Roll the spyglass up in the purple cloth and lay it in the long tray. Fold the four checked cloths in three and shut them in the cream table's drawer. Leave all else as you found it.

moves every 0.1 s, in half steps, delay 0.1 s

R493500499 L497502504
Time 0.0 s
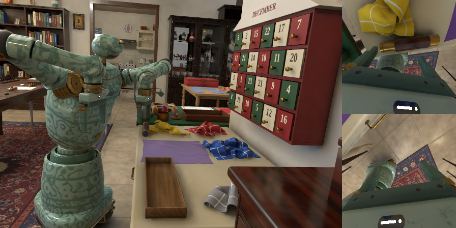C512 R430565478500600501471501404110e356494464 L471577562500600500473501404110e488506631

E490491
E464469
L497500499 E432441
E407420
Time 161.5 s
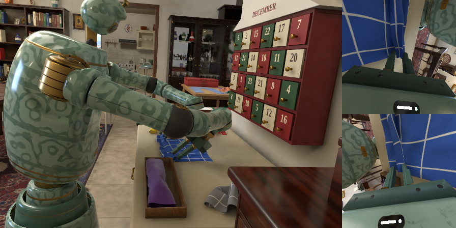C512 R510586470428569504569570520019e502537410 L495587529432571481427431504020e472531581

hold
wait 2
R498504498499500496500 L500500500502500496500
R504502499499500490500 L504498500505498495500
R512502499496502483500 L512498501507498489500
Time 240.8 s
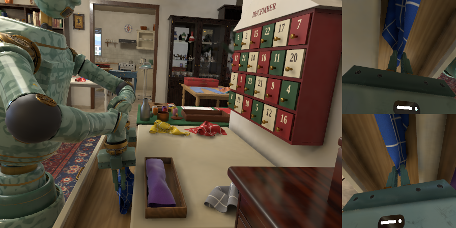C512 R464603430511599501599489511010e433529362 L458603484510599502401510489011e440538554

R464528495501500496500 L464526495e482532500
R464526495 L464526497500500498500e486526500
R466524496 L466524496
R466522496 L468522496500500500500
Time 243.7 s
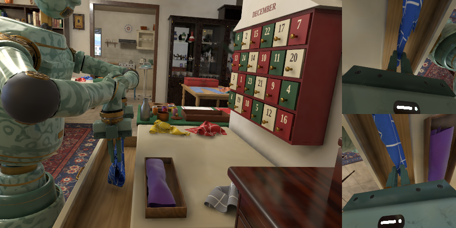C512 R463574431509600501599491511010e436515360 L457574486509600501401509489011e447517557

R533422524499500496500 L533422522502500496500
R535422529501502496500 L535422527
R538426533501500496500 L538426531501500496500
R542432536501500496500 L542432536501500496500
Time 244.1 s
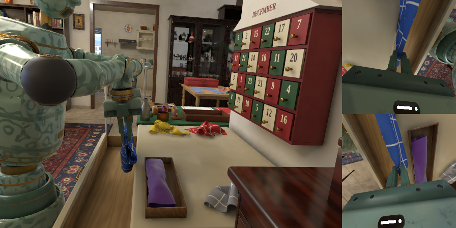C512 R471558436511599501599489511010e443506366 L465558491511599501401511489011e447504562

R543444540501500496500 L544444538501500496500e493490521
R545456540501500496500 L546458538501498496500
R551472543501500494500 L551474541501498494500
R558482548501500490500 L559482546501500490500
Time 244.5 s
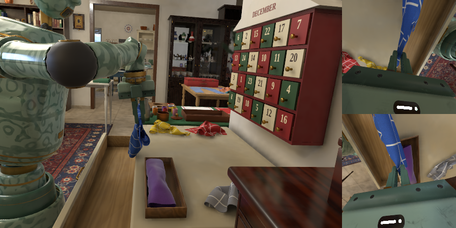C512 R481547444514599501598486511010e451500375 L475547499513599501402513488011e445500567

R566490555502500488500 L568488553502500488500
R575490560502500488500 L575490560502500488500
R580492565502500488500 L580490565501500490500
R580494567504500488500 L580492565502500488500
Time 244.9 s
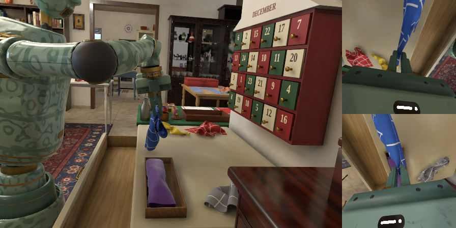C512 R497544455520598501597480511009e458500389 L490544510520598502403520489011e443502573

R571496561504500488500 L573494560502500488500e501538494
R562496554502500488500 L564494555502500488500e503536490
R545496542502500486500 L545496542502500488500
R528502532502500488500 L528500532502498488500
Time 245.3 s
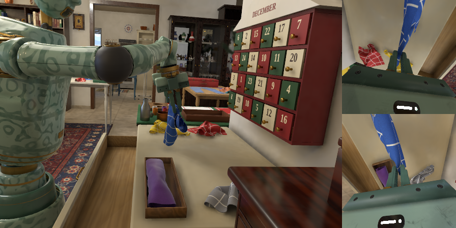C512 R512543468526596502596473511009e462501403 L506543522526596503404526489011e442506575

R510516519501500494500 L512514520501498494500
R496536512500500502500 L499532510500500502500
R491556507501500506500 L491554505499500508500
R489568505501500508500 L489566505499500508500
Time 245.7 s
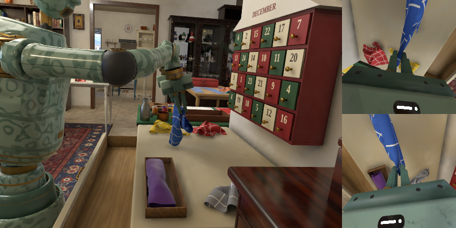C512 R515547472528596503595472511009e463506406 L508547526528596503405528489011e441511576

R488566502499500508500 L486568502499500508500
R484560500499500508500 L482560500499500508500
R474552497499500508500 L474552497499500508500
R465550493499500508500 L467548494499500508500
